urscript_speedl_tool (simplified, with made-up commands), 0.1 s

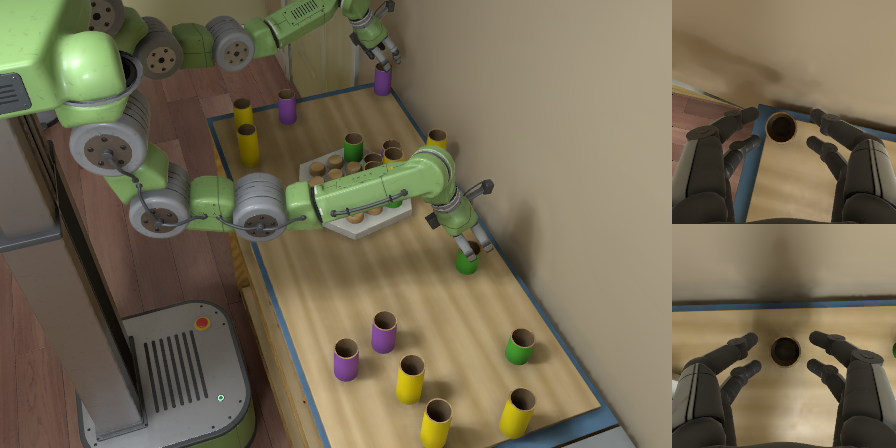R 273 1061 936, 44 88 15, 33 0 -94, 57, tips 19 -36 146, 18 36 146, -18 36 146, -18 -36 146. L 124 1041 1551, 41 88 24, 51 0 -86, 56, tips 18 36 146, 18 -36 147, -18 -36 147, -18 36 146. Base. Camera 1165, 0 74 68, 100 0 0

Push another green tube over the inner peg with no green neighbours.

right: speedl(in_tool([-0.052, 0.006, 0.094, 0.00, 0.00, 0.00]), a=5)
right: rq_move(153)
right: set_thumb([0.000, 0.045, 0.000])
right: set_index([0.000, -0.059, 0.000])
right: set_middle([0.000, -0.053, 0.000])
right: set_ring([0.000, 0.058, 0.000])
left: speedl(in_tool([0.000, 0.000, 0.000, 0.00, 0.00, 0.00]), a=5)
left: rq_move(141)
left: set_thumb([0.000, 0.000, 0.000])
left: set_index([0.000, 0.000, 0.000])
left: set_middle([0.000, 0.000, 0.000])
left: set_ring([0.000, 0.000, 0.000])
set_base([0.000, 0.000, 0.00])
